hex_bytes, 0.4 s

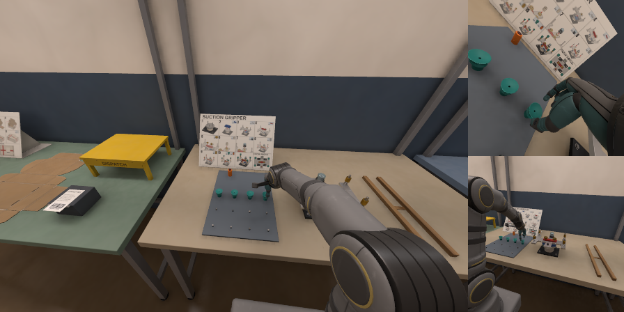R 142 509 471, 0 100 -1, 8 1 100, 26, tips 13 12 104, 13 66 105, 5 37 63. Base. Camera 562, 0 57 82, 100 0 0

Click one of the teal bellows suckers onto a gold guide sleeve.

7FA8098F8800800800B2B7FF8278007FF7EC801800800800800800800
